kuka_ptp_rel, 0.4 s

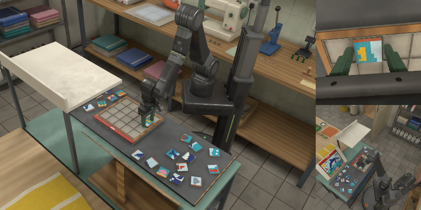R joints -52 42 102 0 36 91, 369 293 42, 0 0 -100, 62 78 0, 56. Torso joints 452. Base. Camera 359 1421 1081, -2 -77 -63, -100 -2 6

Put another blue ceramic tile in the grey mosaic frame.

PTP_REL {A1 1.73, A2 -2.38, A3 -0.87, A4 -0.04, A5 3.41, A6 -4.68}
